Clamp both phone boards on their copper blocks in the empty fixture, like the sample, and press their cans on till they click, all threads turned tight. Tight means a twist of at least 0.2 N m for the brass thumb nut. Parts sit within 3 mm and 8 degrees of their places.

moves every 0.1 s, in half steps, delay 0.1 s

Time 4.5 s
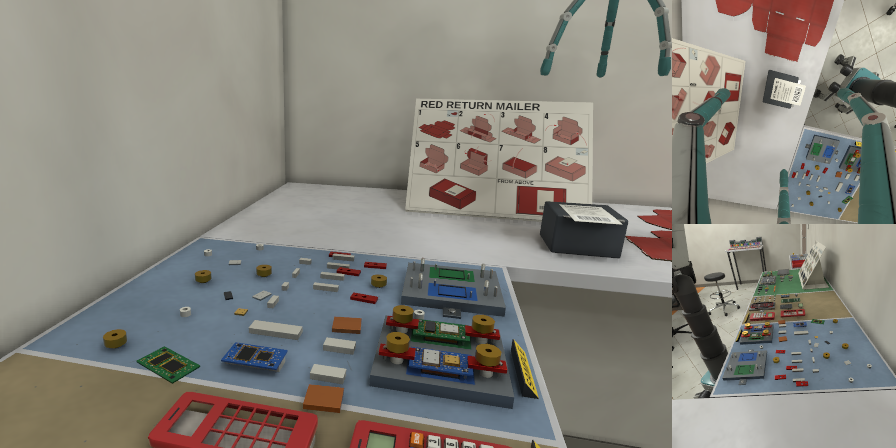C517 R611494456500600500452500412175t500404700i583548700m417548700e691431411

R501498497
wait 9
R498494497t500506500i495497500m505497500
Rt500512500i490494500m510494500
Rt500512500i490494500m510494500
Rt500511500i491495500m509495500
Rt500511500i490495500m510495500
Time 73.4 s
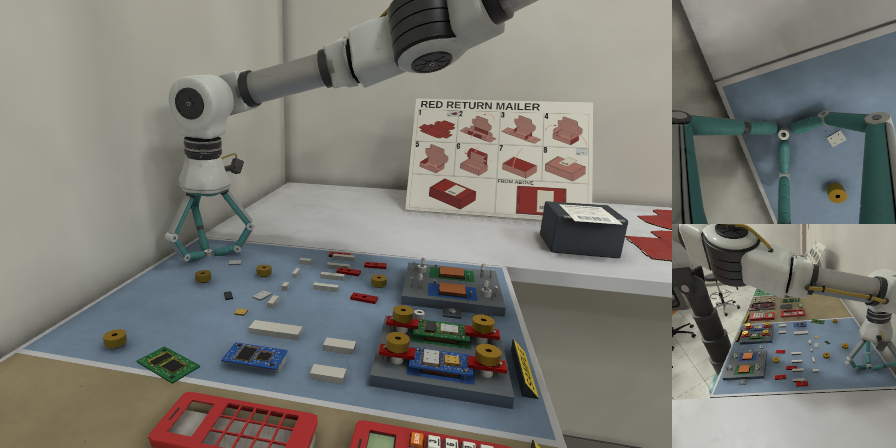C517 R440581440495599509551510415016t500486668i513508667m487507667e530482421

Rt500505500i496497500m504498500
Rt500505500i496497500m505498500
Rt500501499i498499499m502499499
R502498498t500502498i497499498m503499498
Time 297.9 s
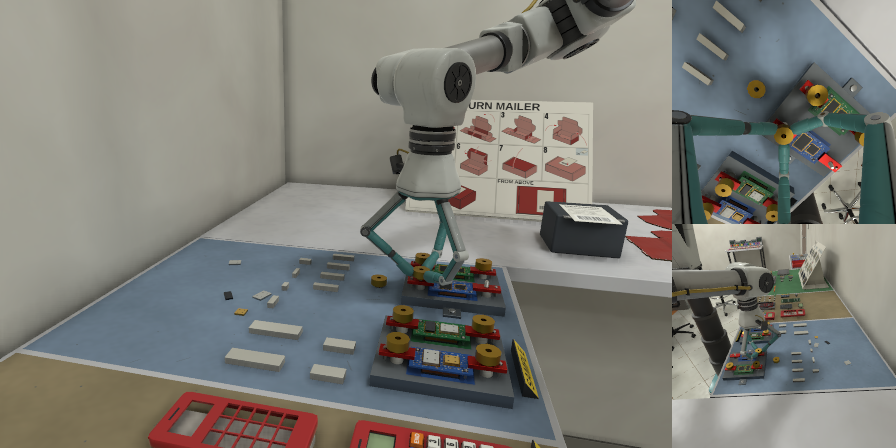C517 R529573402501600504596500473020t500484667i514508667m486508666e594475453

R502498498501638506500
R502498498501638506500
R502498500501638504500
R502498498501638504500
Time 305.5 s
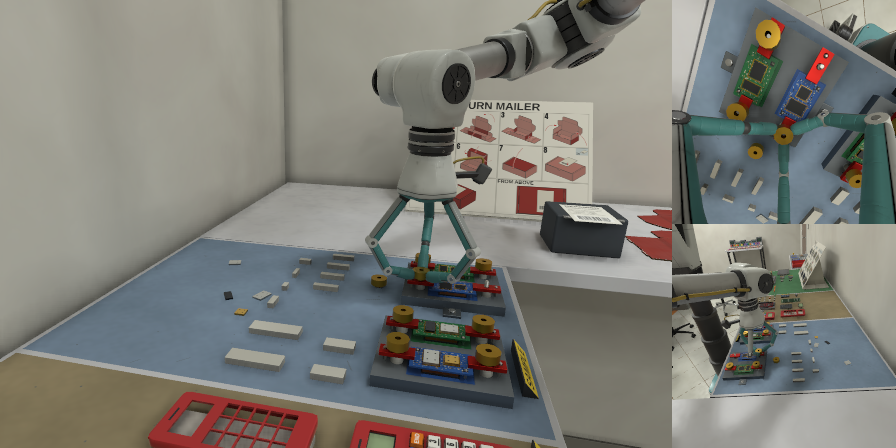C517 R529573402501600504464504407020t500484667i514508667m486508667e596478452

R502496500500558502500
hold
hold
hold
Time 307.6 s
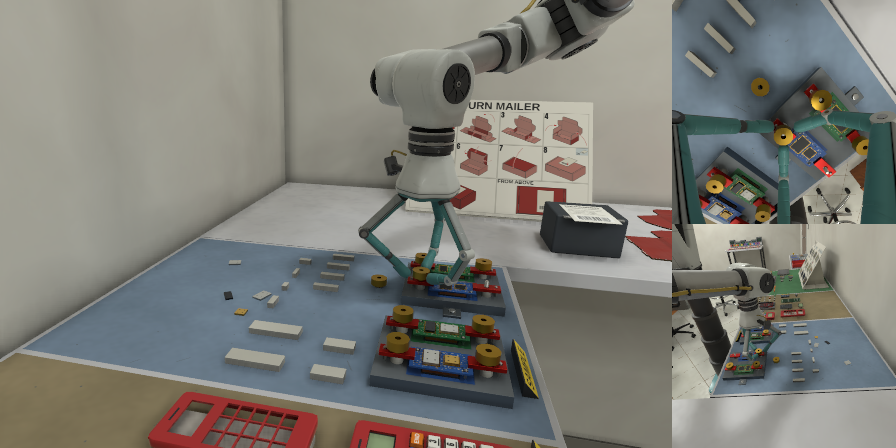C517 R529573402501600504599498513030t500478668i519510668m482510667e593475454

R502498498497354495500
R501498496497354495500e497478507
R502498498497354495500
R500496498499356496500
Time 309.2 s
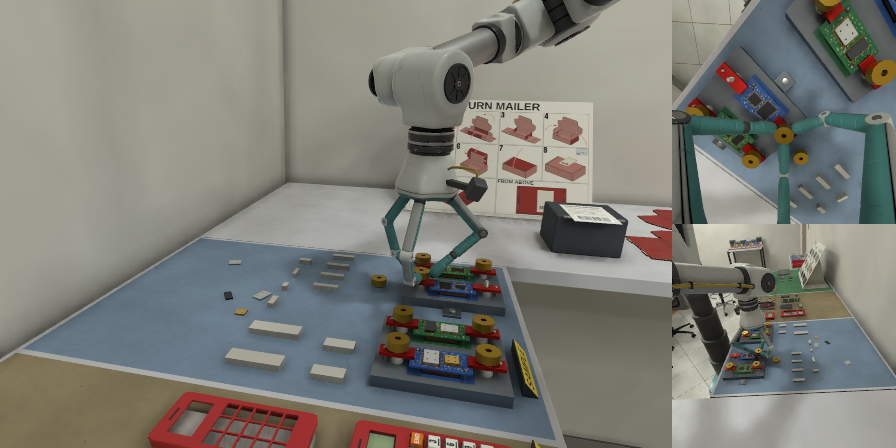C517 R529573402501600504401502489022t500483668i514509668m485508668e590469455

R502498498501574504500i496496497m505497497
R502496498501608506500t500505498i495496498
R502496498503626505500i495497498
R502496498501634504500e506498501
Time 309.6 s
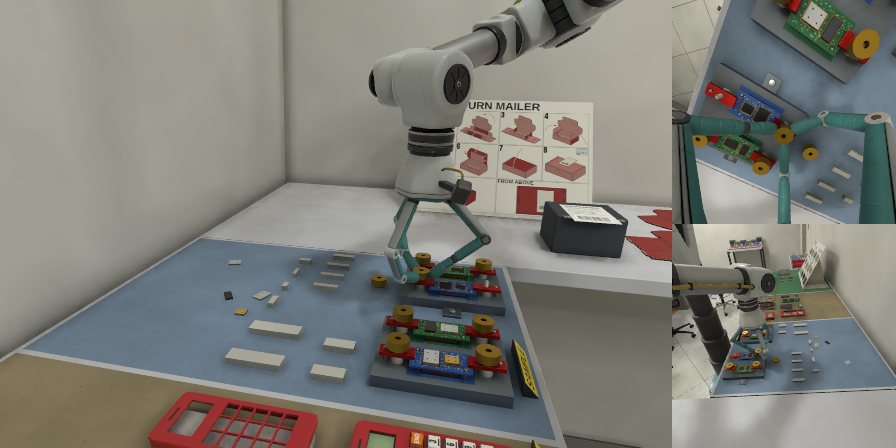C517 R529573402501600504404500529020t500484667i514508667m486508667e590470455

R502496498501636504500t500505498i494497497m504496498
R502496498501638506500t500505497i493496496m505496497
R502496498503638505500t500506497m506495497
R502496498503638505500i493496496
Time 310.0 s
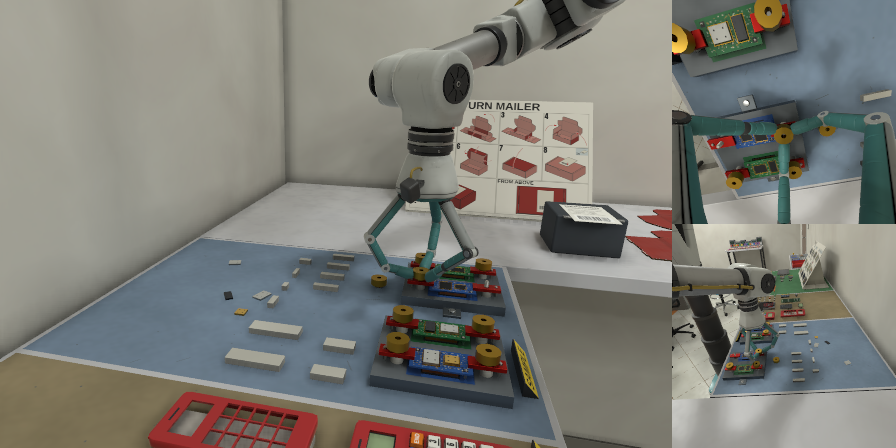C517 R529573402501600504452497588020t500484667i514508667m486508667e591470455

R502498498503638505500
R500496498501636506500
R502496498501636506500
R500496498501638506500
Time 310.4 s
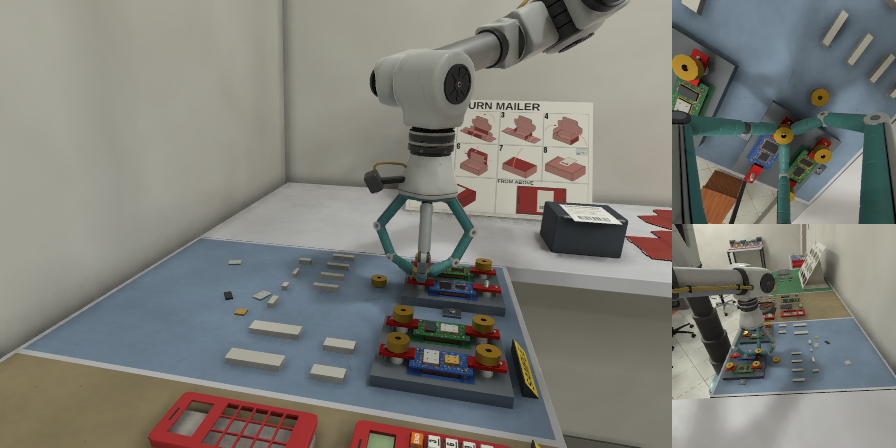C517 R529573402501600504537496593019t500484667i513508667m486508667e592472454

R502498498501638506500t500505497m505496497
R500498498501638506500i494497496
R502496498501636506500e508498500
R502498498503638503500i494496496
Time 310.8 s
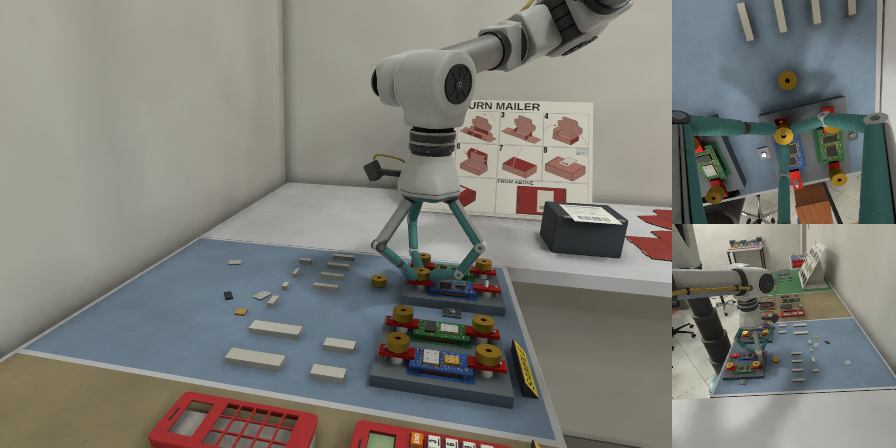C517 R529573402500600504592498539019t500484667i513509667m486508667e593474454

R502496498503638503500
R500498498501638504500t500506497m506495497
R502496498501636506500
R502496500501636506500
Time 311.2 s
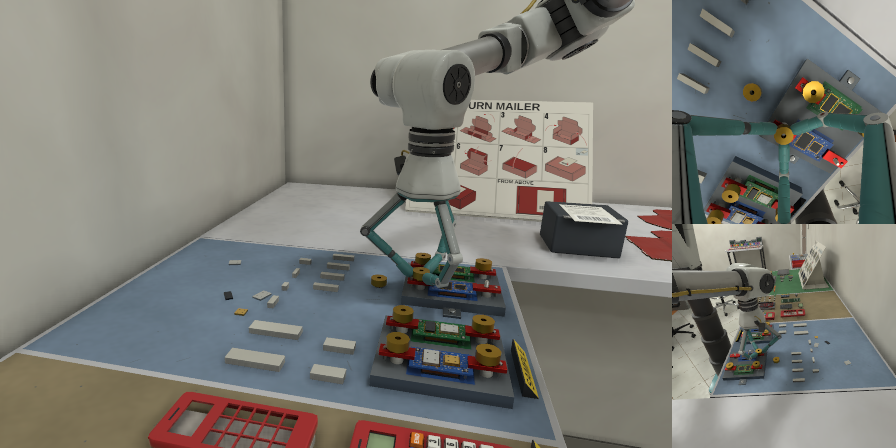C517 R529573402501600504596500472019t500484667i513509667m486508667e593475454

R502496500503638505500
R502498500503638505500
R502498500503638505500
R502498500501638506500e508502498
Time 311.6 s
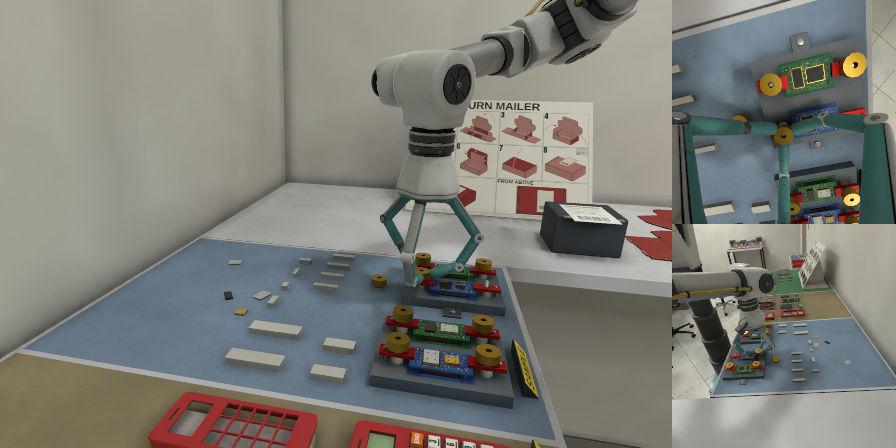C517 R529573402501600505540504408020t500484667i513509667m486508667e595477453

R502498500501638506500
R502496500501636504500
R502498498501626504500
R502498498501612504500i493495496
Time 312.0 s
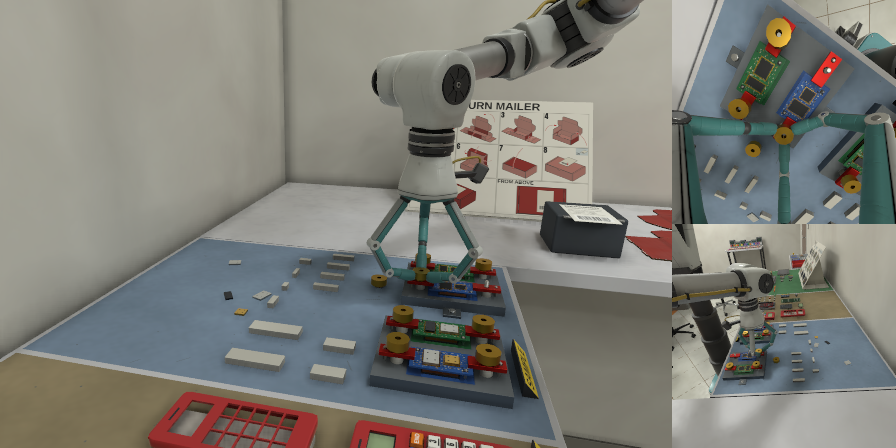C517 R529573402501600504464504407020t500484667i514509667m486508667e596479452

R502498498501576504500
Rt500504498i495496497m503496498
R502496498500514500500
hold
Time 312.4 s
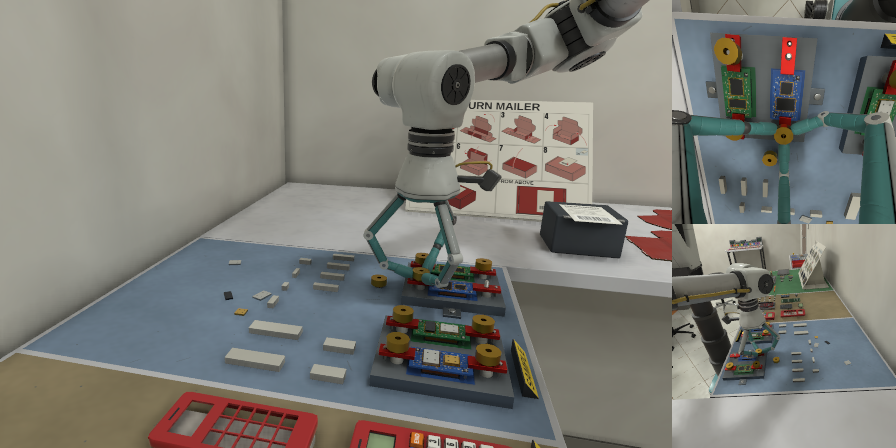C517 R529573402501600504436504423020t500484667i514508667m486508667e596480452

hold
hold
R503496497500494500500t500502499i497498499m502498499
R503496497500482500500t500500499i499500500m501500500
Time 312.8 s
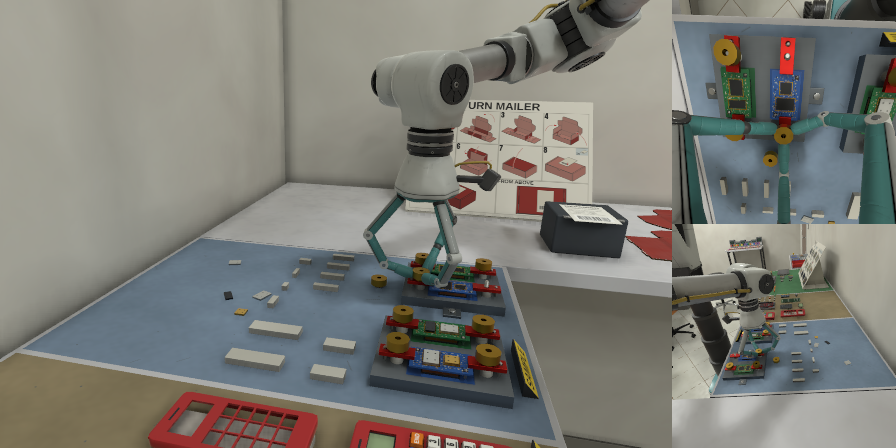C517 R529573402501600504436504424020t500484667i514508667m486508667e596480452

R504496499500444498500t500499500i501500500m499500500
R502496498499404496500t500498500i502501500m499501500
R502496498499374496500t500498500i503501499m498501499
R502496498499360496500t500497500m498502499
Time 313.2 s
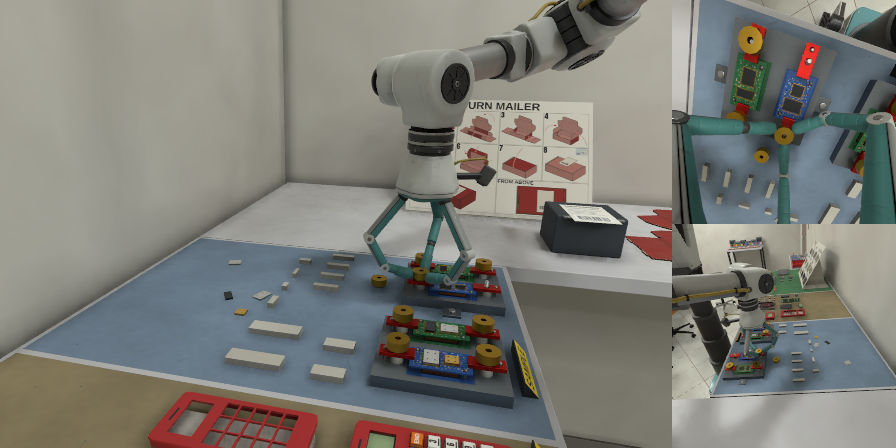C517 R529573402501600504475504403024t500481667i516510667m484509667e596479452

R502498498499356496500i502501500m497501500
R502498498499356494500t500498500e494478508
R502498498499356494500
R500496498499356494500
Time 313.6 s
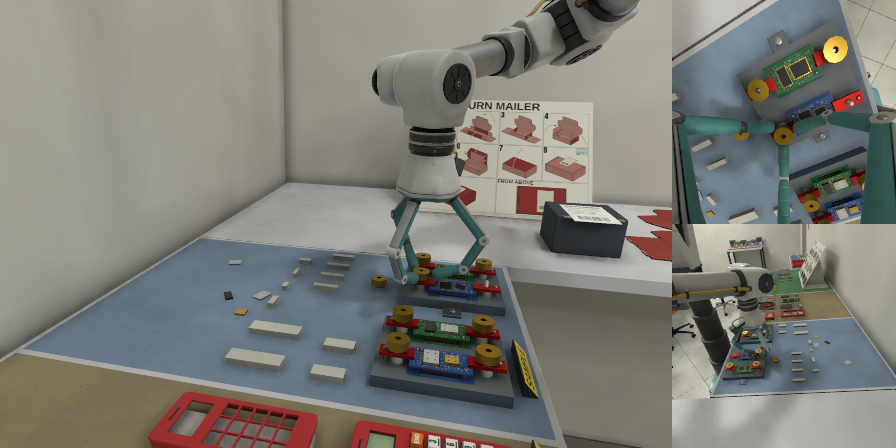C517 R529573402501600504545503411029t500479667i518511667m482510667e595477453

R502498498499354494500
R502498498499354494500
R502498498499354494500
R502498498499356496500
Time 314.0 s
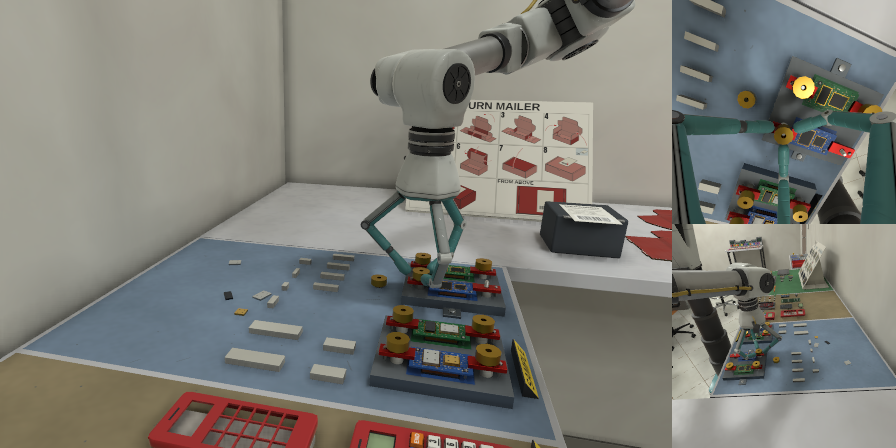C517 R529573402501600504599500483029t500479667i518511667m482510667e593475454

R502498498499356496500
R502498498499356494500
R500496498499354494500
R500498498499354494500
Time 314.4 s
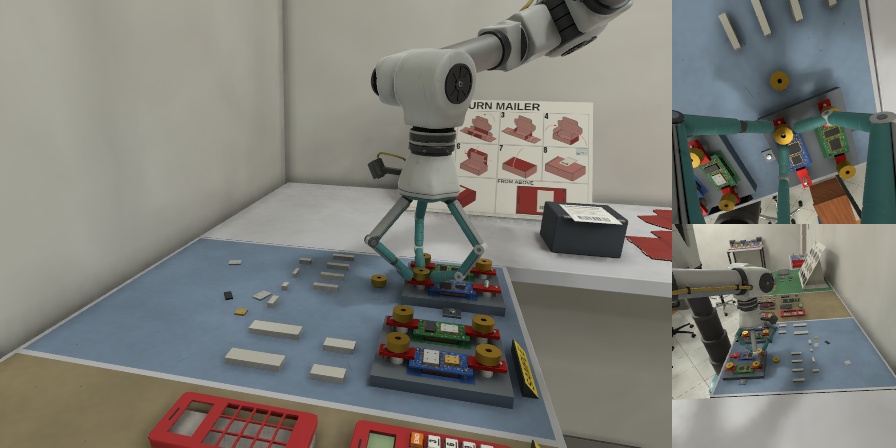C517 R529573402501600505585497552029t500479667i518511667m482510667e593473454

R502498498497354495500
R502498498499356494500
R502498498499356494500
R499496496499356494500
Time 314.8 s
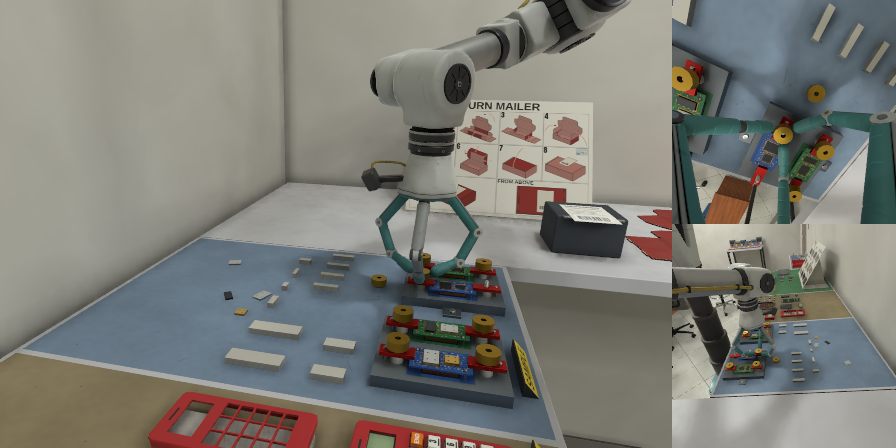C517 R529573402501600504509496600029t500479667i518511667m482510667e592472454

R501498496499354494500
R501498496499354494500e495482505
R502498498499354494500
R502496498499356494500
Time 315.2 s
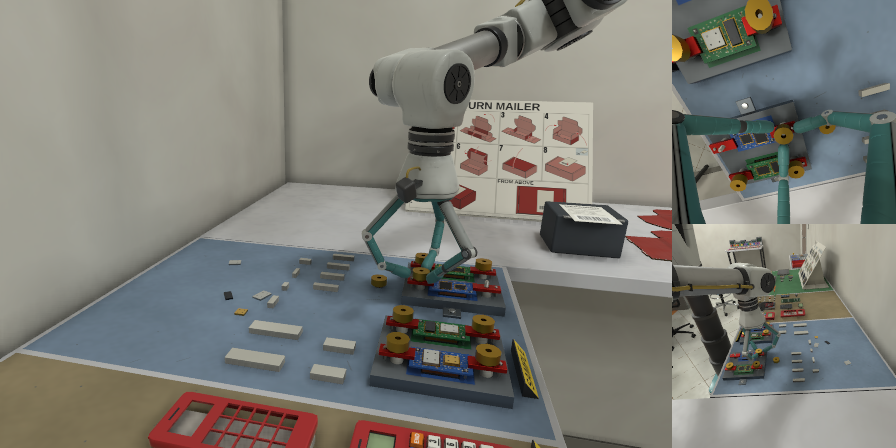C517 R529573402501600504432497573029t500479667i518511667m482510667e590470455

R502498498499356494500
R502498498499360494500t500502500i498498500m502499500
R502498498499382496500t500502499i498498499m503499499
R502498498499416496500t500509496i490494495m511494495
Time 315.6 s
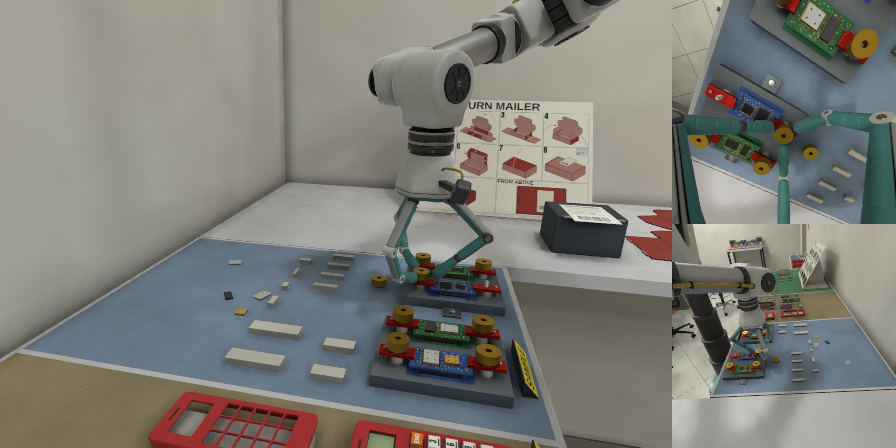C517 R529573402501600504401500512027t500480667i517510667m482510667e590469455

R502498498500472498500t500503501i498499501m502499501
R502498498500524500500t500505498i493496497m506496497
R502496498501574504500t500508496i490493495m510495495
R502498498501608504500t500507496i491495495m509495495
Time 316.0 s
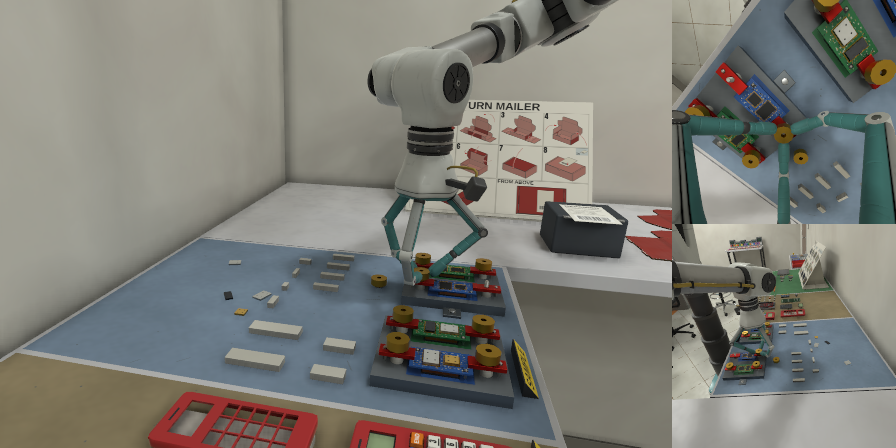C517 R529573402501600504400501504020t500484666i514508666m486508666e590469455

R502498498501626506500t500504497i493497496m506496497
R502498498501634506500t500503498i494498497m504497498
R502498498503636505500t500502498i495498497m503497498
R502498498503636505500t500502499i495498498
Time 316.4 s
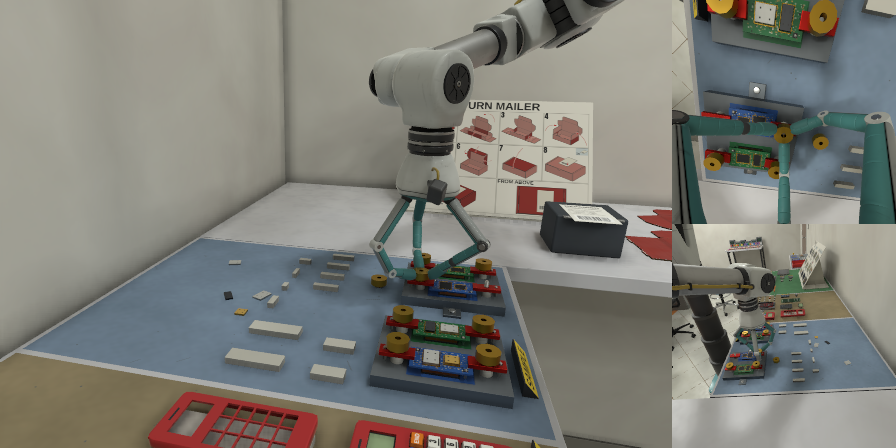C517 R529573402501600504422498563020t500483666i514508666m486508666e591470455

R502498498501636506500t500503499
R502498498501636506500t500504498i494497497m505497497
R502498498501638506500m506496497e506498501
R502498498501638504500
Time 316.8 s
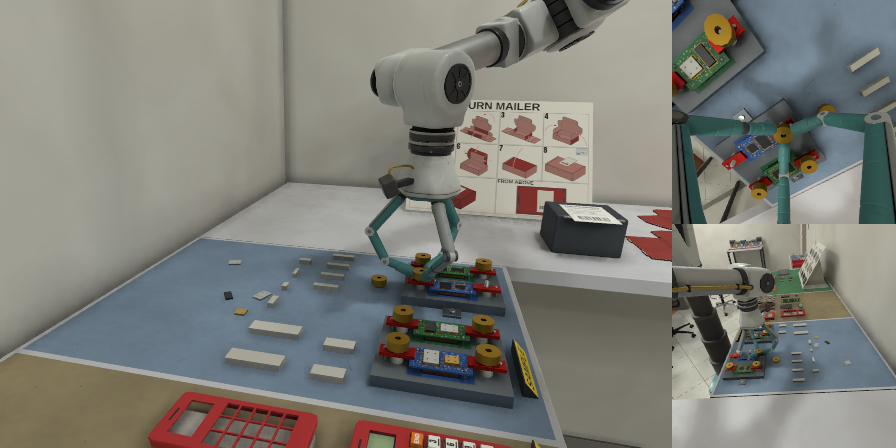C517 R529573402501600504498496600020t500483665i514508666m486508666e592472454

R500498498501638504500i493497496
R500496498501636506500t500506497i491496495m508495496
R500498498503636505500t500514492i483491489m516490490
R500498498503636505500t500520487i476487482m524487483
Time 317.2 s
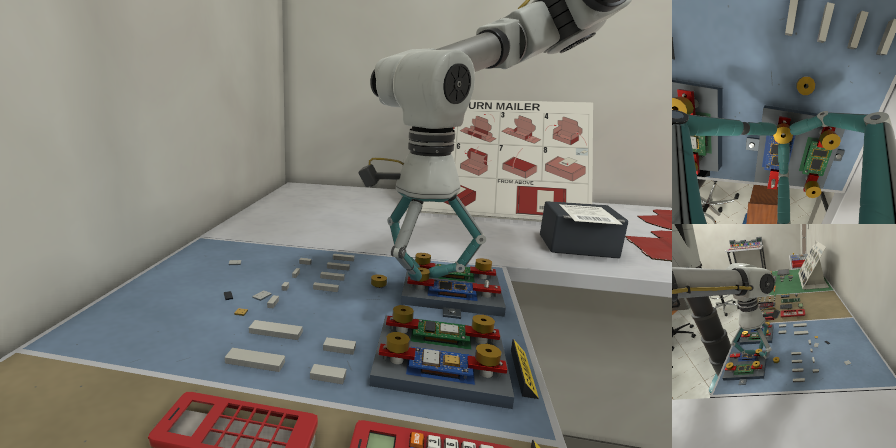C517 R530573402501600504562497578019t500483665i513508666m486508666e592472454

R500496498503638505500m524486483
R500496498501638506500
R500496498501636506500t500518489
R500496500501636506500
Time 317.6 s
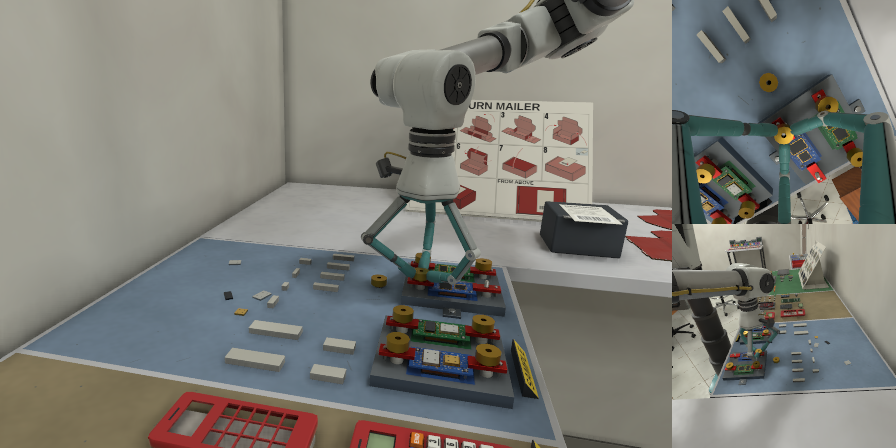C517 R530573402501600504599498512019t500485664i514508666m487509665e593474454

R500496500501636506500i475487482
R500496500501638506500
R502496500503638505500e509498502
R502496500503638505500
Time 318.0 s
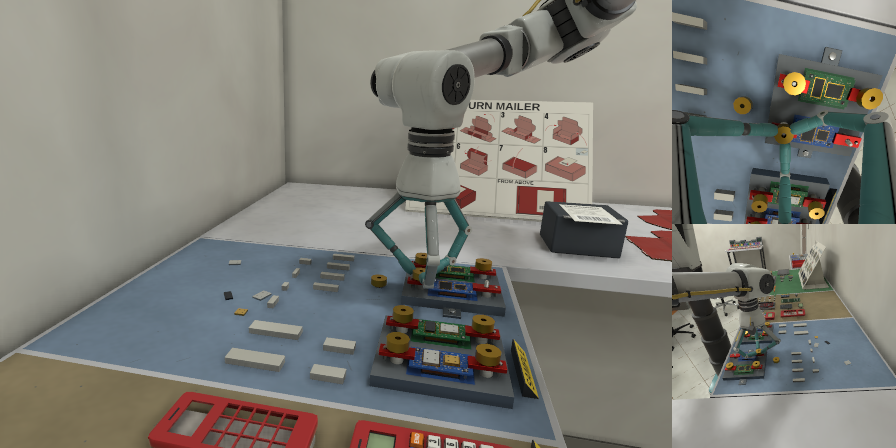C517 R529573402501600504573502431019t500485664i514507666m487509665e594476453

R502496500503636505500
R502496500503632505500
R504496499503610505500
R504496499503582503500i474488481m522483484
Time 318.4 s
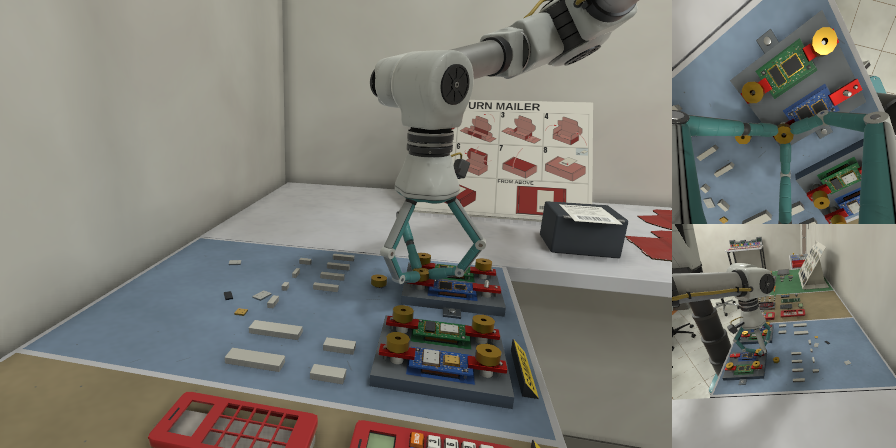C517 R529573402501600504515504401019t500485664i514507666m488510665e595477453

R504496499500548502500
R503498497500524502500t500515493i473488480m522482482
hold
hold
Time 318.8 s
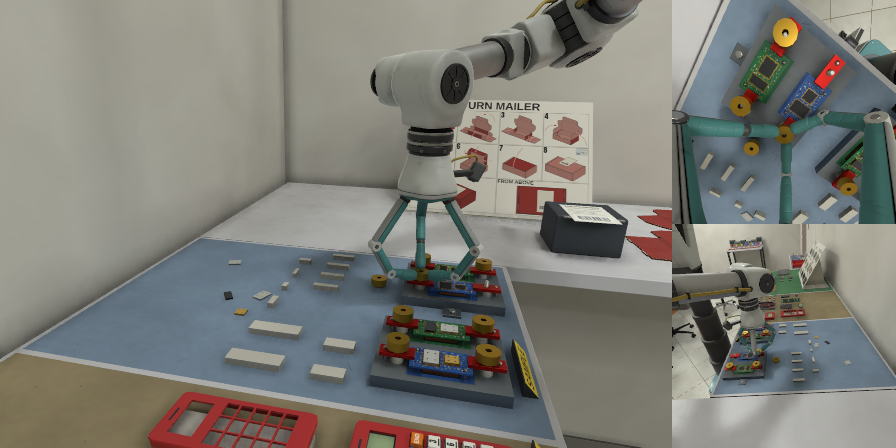C517 R529573402501600505486505401018t500486662i515507666m488510666e595478453

Ri472489479m521481482
hold
R503498497500512500500t500514494
R503498497500534502500
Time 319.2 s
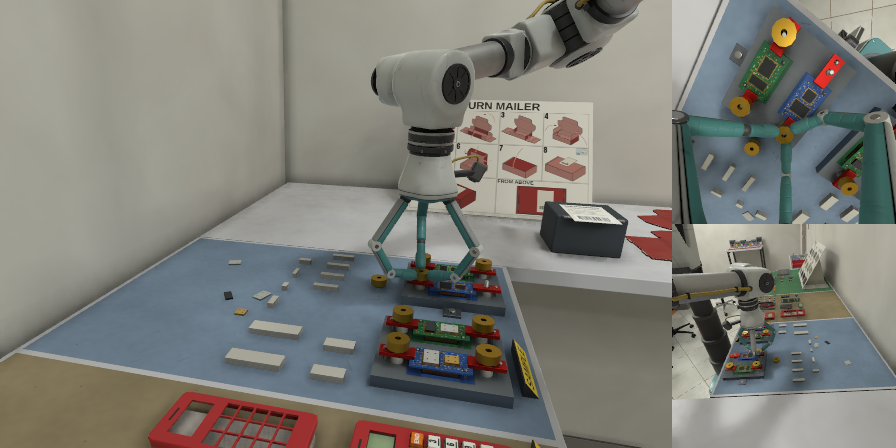C517 R529573402501600505486505401018t500486662i515507666m488510666e595478453

R503498497500554502500
R503498497498566502500i471490478m521480481
R503498497498558502500
hold
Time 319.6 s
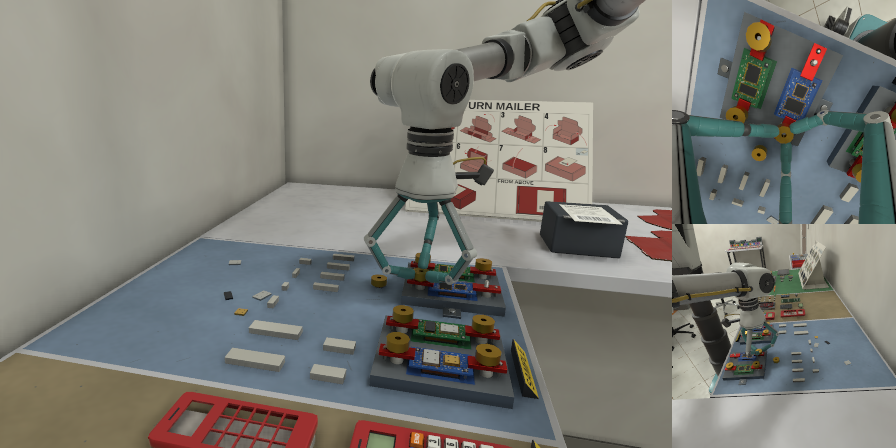C517 R529573402502600504456505410018t500486662i515507666m488510666e596479452

R503498497500518502500
Rt500513495
Ri470491477
hold
